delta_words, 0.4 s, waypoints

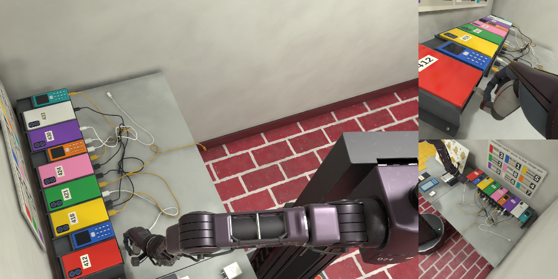R -78 1358 447, -39 91 -16, -39 0 92, 0, tips 15 33 90, 17 42 91, 6 37 59, -9 34 53, -18 33 48. Base. Camera 1450, 11 84 53, 99 -12 0

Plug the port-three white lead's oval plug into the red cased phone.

R left 4 near 2 open 1t500501499i500498499m500500499r500500498l500501499 B500500500
